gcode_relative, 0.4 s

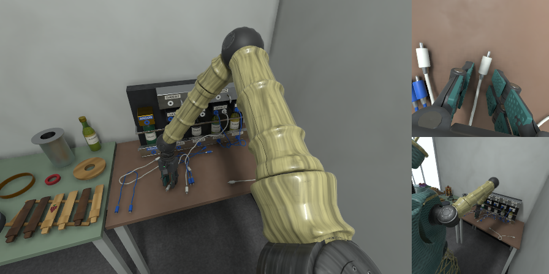R 686 -333 24, -6 9 -99, 86 51 0, 34. Base. Head -42 37. Camera 115 -59 761, 59 -53 -60, -67 -74 0

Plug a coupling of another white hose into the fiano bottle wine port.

G91 G1 X1.1 Y-1.5 Z-6.2
